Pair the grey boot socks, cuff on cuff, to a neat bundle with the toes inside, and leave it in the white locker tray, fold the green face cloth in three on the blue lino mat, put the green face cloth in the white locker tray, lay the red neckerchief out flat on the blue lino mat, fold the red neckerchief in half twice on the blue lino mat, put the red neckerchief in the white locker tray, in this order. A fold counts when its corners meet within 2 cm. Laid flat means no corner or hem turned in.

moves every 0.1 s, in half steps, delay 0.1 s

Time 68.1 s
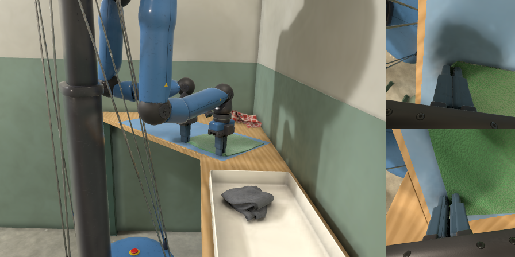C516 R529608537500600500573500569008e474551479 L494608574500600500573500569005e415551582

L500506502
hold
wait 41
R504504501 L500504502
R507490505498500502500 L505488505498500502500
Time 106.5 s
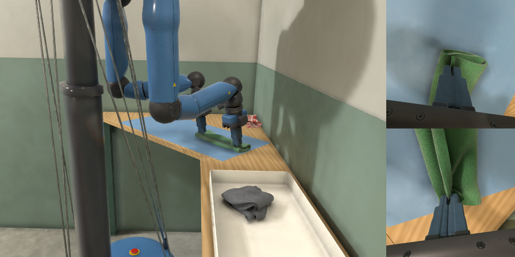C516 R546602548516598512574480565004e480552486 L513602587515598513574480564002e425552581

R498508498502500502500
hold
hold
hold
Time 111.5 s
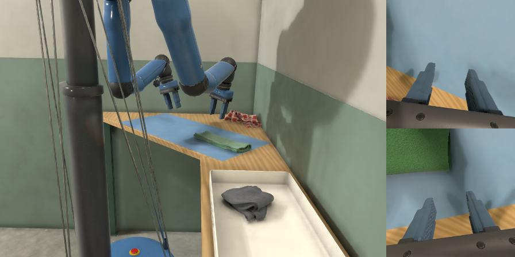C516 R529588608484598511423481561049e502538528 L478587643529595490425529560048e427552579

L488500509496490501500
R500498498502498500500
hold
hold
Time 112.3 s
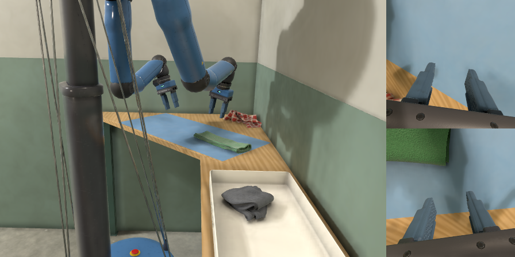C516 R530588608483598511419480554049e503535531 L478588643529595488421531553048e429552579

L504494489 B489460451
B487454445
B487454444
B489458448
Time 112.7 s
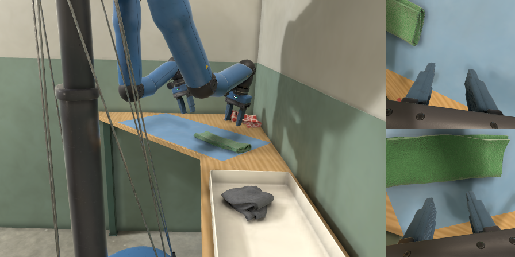C516 R546587573485598514428479566049e507535505 L500587616527595484430531565048e440552563

B491467458
B494478472
B497490487
R500502508
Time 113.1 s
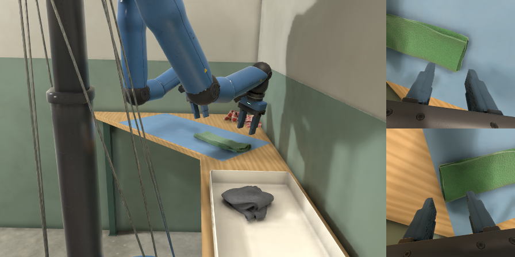C516 R554587547486598516436479574049e508536480 L513587594525595482438530572048e449552547

hold
hold
hold
hold
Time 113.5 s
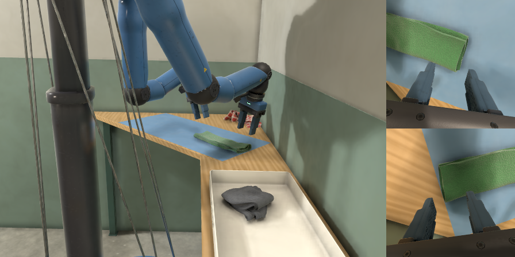C516 R554587548487598515436480574049e508535480 L513588596525595481438531572048e449552546

hold
hold
hold
R498532500505500505500 L497532503494502499503
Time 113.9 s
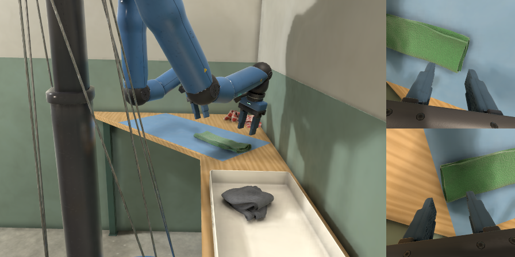C516 R554587547487598516436479574049e508535479 L513587595525595481438531572048e449552546

R496564499510500510500 L492560502488504501500
R495570497510502510500 L495564497486504501500
R494560499510502506500 L499558494490502500500
R493550504 L503548493
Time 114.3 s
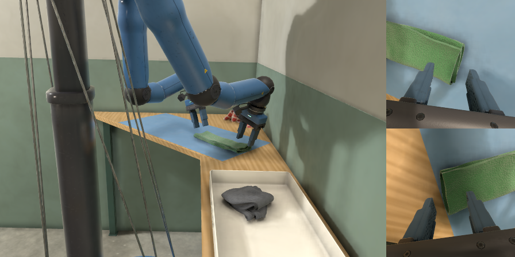C516 R553600548481596522438471573049e508536478 L512599595524593473439537571051e450552547

R493538508 L504538491
R495518507500500500500 L503520493500500500500
R497506503500500500492 L502506498500500500490
R495504503 L505504495
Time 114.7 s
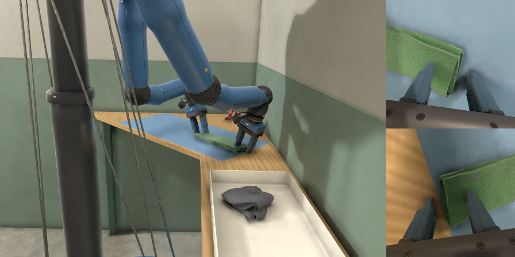C516 R552606549480595523438470572049e509535479 L512606594524593472439537570051e450552547

R493506508500500502482 L508506492500500500480
R492506510 L510508490
R492504510500500500490 L512510487498500498469
R492506510 L512508487
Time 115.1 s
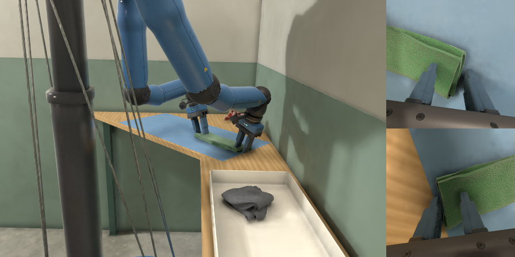C516 R550607550480595523438469572025e509535479 L513606593524593473439536570035e449552547

R493504508500500500490 L510506490498500498490
R494506510 L508506490500500498490
R494508510 L508506490
hold
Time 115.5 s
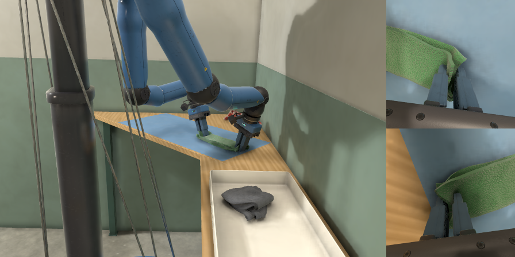C516 R549607552480595523438469572013e508535480 L515607590525593472440537570015e449552546

R498506502500500500494 L502506498498500500493
R498506500500500500494 L502506500498500502493
L500506500500500502494
L500506500500500502494
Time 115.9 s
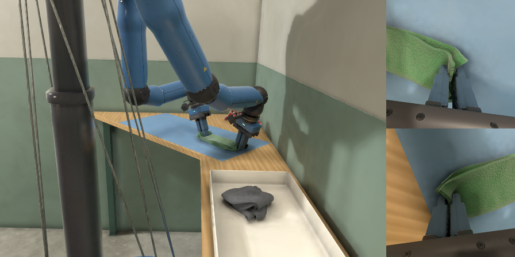C516 R548607553481595524438469572009e508535480 L516607590525593471440538570012e449552546

L500508500500500502494
hold
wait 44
R500506498 L500504500
R498490500 L500488500
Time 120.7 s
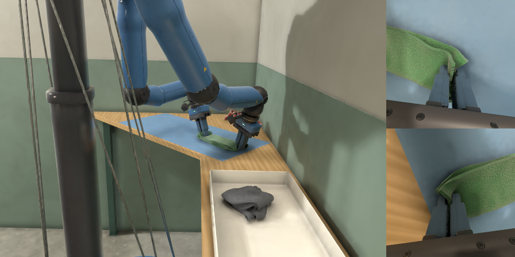C516 R549607553481595524438469572008e508535480 L516607590525593472440538570012e449552546

R498470500 L500470500
R498458500 L502456500
R498458500 L502456498
R498474500 L500472498
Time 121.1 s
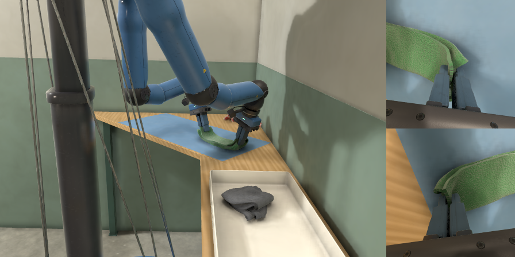C516 R548600553480595524438469572007e507536479 L516600590524593472439537570011e449552546

hold
R500498500
hold
hold
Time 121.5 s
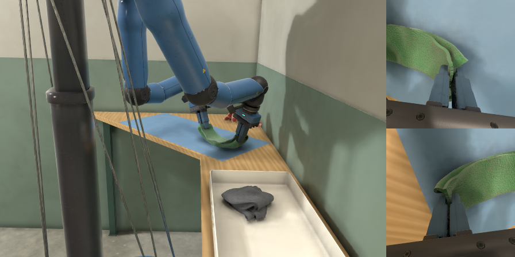C516 R548598553480595523438470572007e507536479 L516598589524593472439537570011e449552546

hold
R503470477498502498500 L504470483503502497500
R508440453495504497500 L509440467507502494500
R508432443493506495500 L511434457509502494500
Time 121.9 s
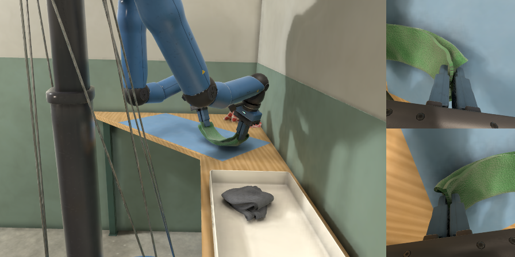C516 R548596551481596523438470573007e506537478 L517596588525593472440537571011e448552546

R507440437493506495500 L512440450508504492500
R508454426497510495500 L518454441505508495500
R508470416501514494500 L522470432500512500500
R508484406503514493500 L528484422498514502500
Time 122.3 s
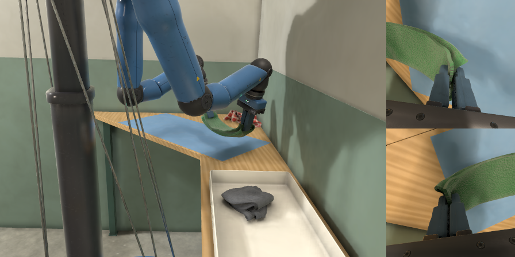C516 R550582535487597521443476578007e502542470 L520582575528593477445535576011e444551542

R508492398503516493500 L530490414497516505500
R508494396503518493500 L529494410497516505500
R508494396503518493500 L531494409497518503500
R508494398503516493500 L531494409497518503500
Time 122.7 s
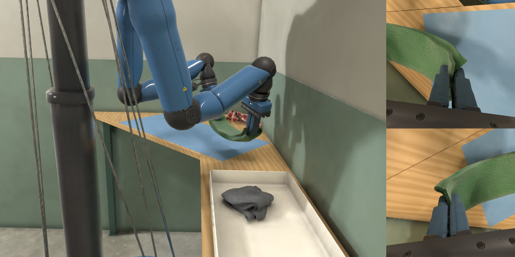C516 R552579513495597525452476584007e494548457 L527580556522594474453534581011e444551544

R506496398505516493500 L532494411497516505500
R506496398505516493500 L531496409497516505500
R508496398503516493500 L531496409497516503500
R508498398501518494500 L533498407497516503500
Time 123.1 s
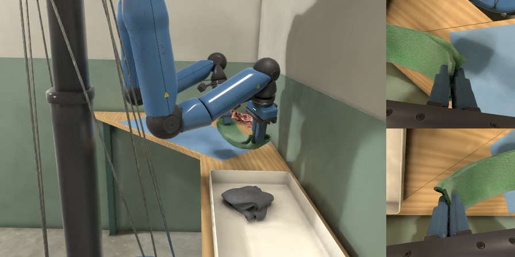C516 R554578490504596529461475589007e484551446 L534578536516594470462534586011e449552546

R508500398501518496500 L533498407498516502500
R508500398499516496500 L533498407498516502500
R508500398495516497500 L534500404498516500500
R508502396493516497500 L534502402498516500500
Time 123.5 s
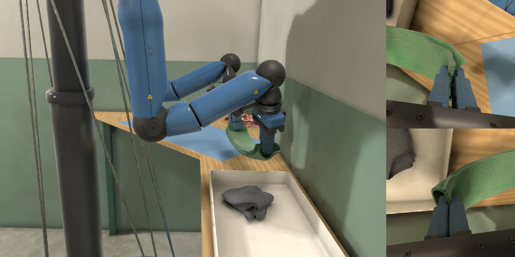C516 R556578467511595528472476593007e476552442 L541578516510594468472534590011e459551545

R508504396495516497500 L534504402500516500500
R508504396495518497500 L536504402500516500500
R508504396493518497500 L534504402498516500500
R508504396493516497500 L534502402498516500500
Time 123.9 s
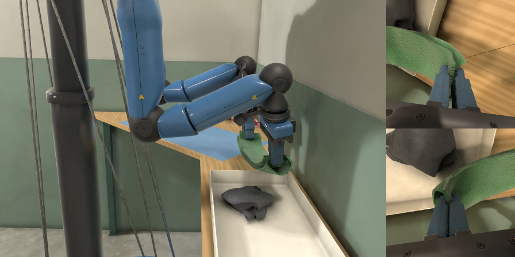C516 R557578447515596524482479596006e474552441 L547579497506594467482534592011e471549539

R508506398495516497500 L536502402500516500500
R508504398495516497500 L536504402500516498500
R508506398496516499500 L535506406500514498500
R507520412497512505500 L529520420500512500500
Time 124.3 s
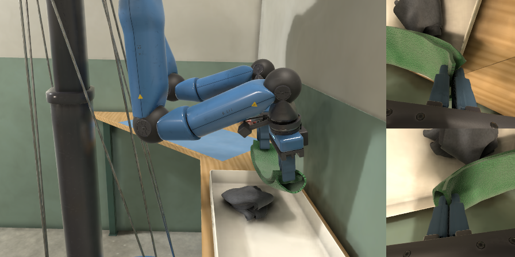C516 R559580422520596519494482598006e477552440 L555580472502594466494534594011e484543529

R506538433500508510500 L523536438500510500500
R505556456504502518500 L516556460
R503568475505498523500 L509570477498504498500
R501568487507498521500 L506570489
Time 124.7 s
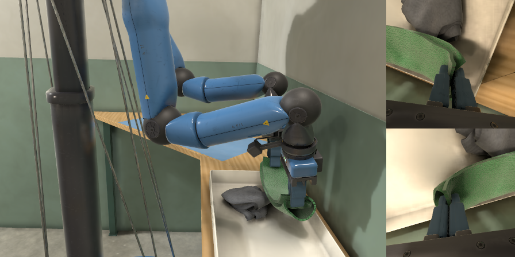C516 R560590409511597520500479598006e484551435 L560590460499594466500534594011e491537521

R500560492505498515500 L505562495
R499552494502498510500 L502556500
R500544498 L500546500
R500526502 L500526500
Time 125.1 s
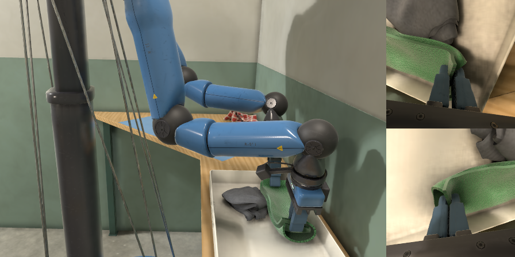C516 R560603407500597524501476597006e489550432 L560603459499594465501535594011e493536520

R498508502500500500500
hold
hold
R500502500500502500526 L500502500500500502521
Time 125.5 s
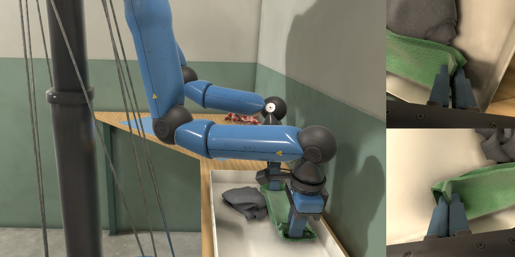C516 R560605408500597524501476597007e490550432 L560605459500594465501535594011e493536520

hold
R500500500500500500500
hold
hold
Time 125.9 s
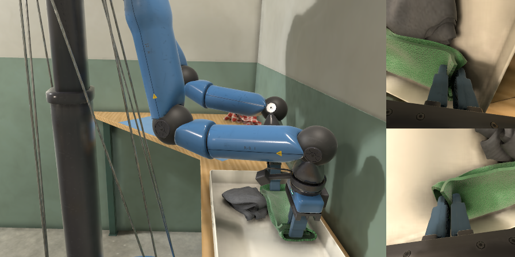C516 R560605407500597524501476597016e490550432 L560605459499594465501535594021e494535520

R500500502
R500496500 L500496502
R499480496500500498500 L500482508
R500464492499500496500 L501466512
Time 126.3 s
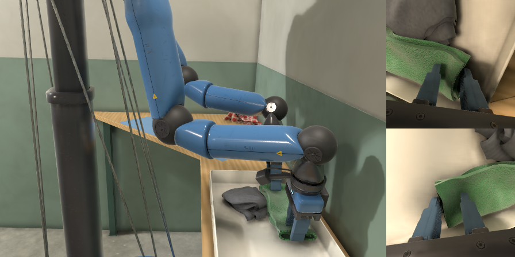C516 R560604407500597524501476597033e489550432 L560604459499594466501534594032e494536520

R500458492497502495500 L501458512
R500456492495502495500 L500456510502500500500
R499456496489502494500 L499456504514500499500
R498454502482500492500 L500456498524500499500
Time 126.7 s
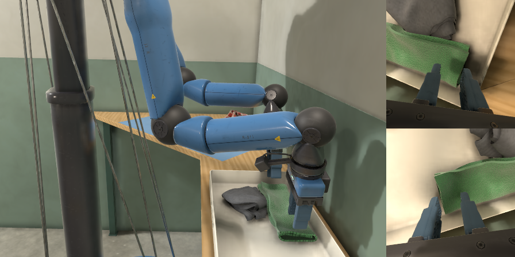C516 R560595405505598520501480598033e489550432 L560595462499595467501533595032e492537522

R499454506477500491500 L500454492529500500500
R499454506476502491500 L499452488531500501500
R499454506476502491500 L499452488533500501500
R499458506478500493500 L500454490529500500500
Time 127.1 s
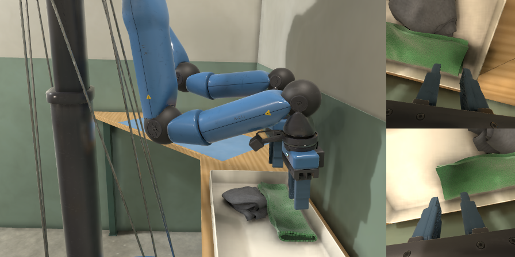C516 R560585407512599503501497600033e484551436 L560585460500599489501511599032e495532514

R501474504487500495500 L501472494518500500500
R500492502 L500490498
hold
hold
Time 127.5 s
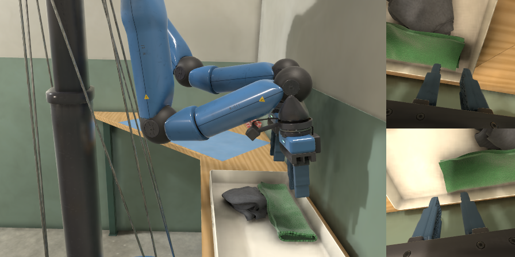C516 R560580407515599494502505600033e482551438 L560580459500600500501500600032e498527508

hold
hold
B500503501
B500512506
R500498502498500500500 B499525513
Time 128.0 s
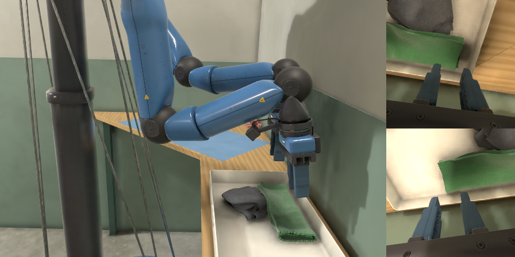C516 R560580408515599495501505600033e482551438 L560580459499600501500499600032e498527508

B498537520
B498547525
B498554528
B497558530
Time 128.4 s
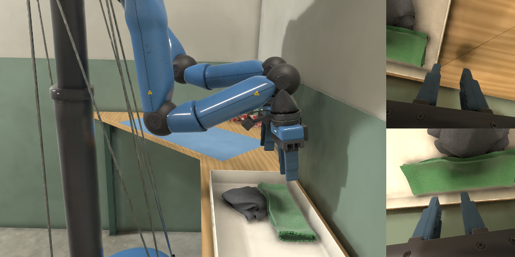C516 R560580433515599495495506600033e481551455 L557580484499600500494500600032e493527526

B497558531
B497556530
B497550527
B498542523
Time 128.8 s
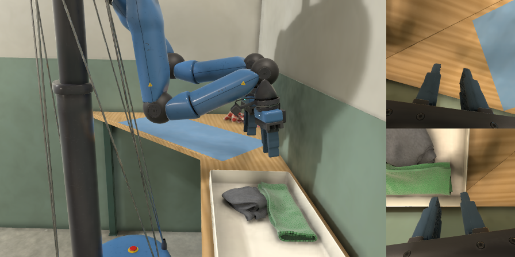C516 R558580469515599496486506599033e476551484 L550580520499600500485500599032e482527555

B499532518
B499521511
hold
hold
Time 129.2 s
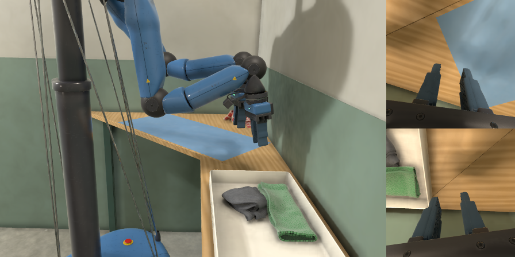C516 R555580488516599496481507598033e472551500 L545580538500600499480500598032e474527572

hold
hold
hold
hold
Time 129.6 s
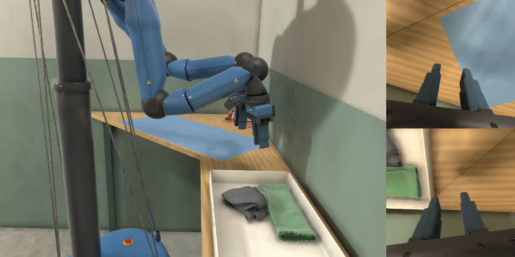C516 R555580485515599497481506598033e472551500 L546580535499600500480499598032e474527572

hold
hold
hold
R506502527496470501500 L510504535501500496500
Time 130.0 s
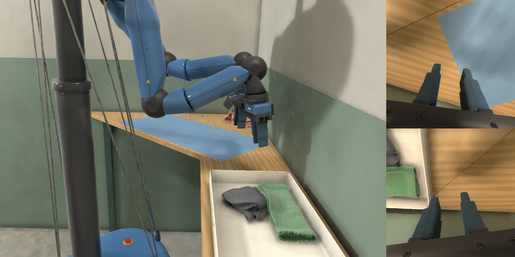C516 R555580486516599497481506598033e472551500 L545580536500600500480500598032e474527572

R511500559494442501500 L516506574502498491500
R512498575492432502500 L518506590502498489500
R510498576492430502500 L518506590504498489500
R508500572492430502500 L519506586504498489500
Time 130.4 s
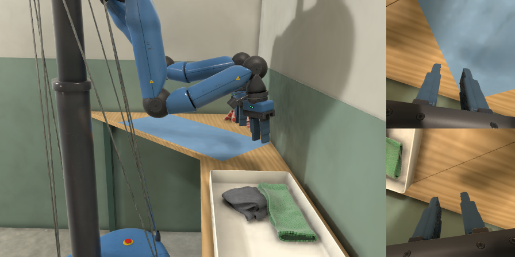C516 R557580499515599499443510581033e473551501 L549581551506600501479500598032e472531578

R505502569494432501504 L518506584504500489504
R502502567494432501500 L518506584504500489500
R499502570494432499507 L518506584504498489507
R494500573494432499500 L519508586502498489500
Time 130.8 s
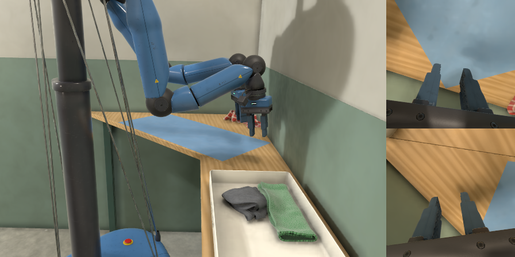C516 R558581514514599501409513540033e476551503 L553583570514599504478499598033e468536586

R487500572494432499500 L519506588502498489500
R479500572494432499500 L519506586504498489500
R472500570496432499500 L518506584504498489500
R468500568496432499500 L518506584504498489500
